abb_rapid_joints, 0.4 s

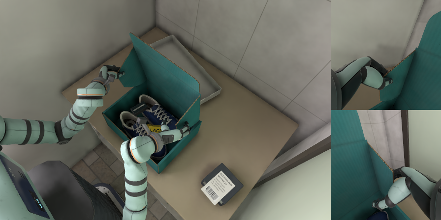R joints 35 8 -20 117 17 -104 132, 558 -94 264, 66 51 -54, 61 -79 0, 61, tips 13 3 104, 17 77 105, 3 76 105. L joints 38 0 -13 119 1 -130 147, 537 189 302, 84 -8 -54, -10 -99 0, 0, tips 14 -34 103, 17 -44 105, 4 -43 103. Torso joints 283. Base. Camera 292 -330 990, 33 36 -87, 75 -66 1
T_ROB_R: MoveAbsJ [35.0,8.4,-19.8,117.4,17.2,-104.4,132.1], vmax, fine, tool0;
T_ROB_R: g_MoveTo 60.6;
T_ROB_R: Set_thumb [12.5,3.2,104.3];
T_ROB_R: Set_index [17.5,76.9,104.6];
T_ROB_R: Set_middle [3.0,75.8,105.2];
T_ROB_L: MoveAbsJ [38.1,-0.3,-13.4,118.9,1.5,-129.6,147.1], vmax, fine, tool0;
T_ROB_L: g_MoveTo 0.0;
T_ROB_L: Set_thumb [13.7,-33.5,103.3];
T_ROB_L: Set_index [17.1,-43.7,104.7];
T_ROB_L: Set_middle [4.4,-43.0,103.4];
Set_torso [282.8];
Set_base [0.0,0.0,0.0];

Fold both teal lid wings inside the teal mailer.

T_ROB_R: MoveAbsJ [34.3,9.1,-20.8,118.0,17.1,-104.2,133.1], vmax, fine, tool0;
T_ROB_R: g_MoveTo 57.6;
T_ROB_R: Set_thumb [12.6,3.9,104.3];
T_ROB_R: Set_index [17.5,70.9,105.7];
T_ROB_R: Set_middle [2.6,75.7,105.2];
T_ROB_L: MoveAbsJ [37.0,-0.3,-14.3,119.5,1.3,-129.4,147.3], vmax, fine, tool0;
T_ROB_L: Set_thumb [17.7,-62.5,86.3];
T_ROB_L: Set_index [16.2,-23.3,93.5];
T_ROB_L: Set_middle [4.5,-36.6,100.0];
Set_base [0.1,0.1,0.0];
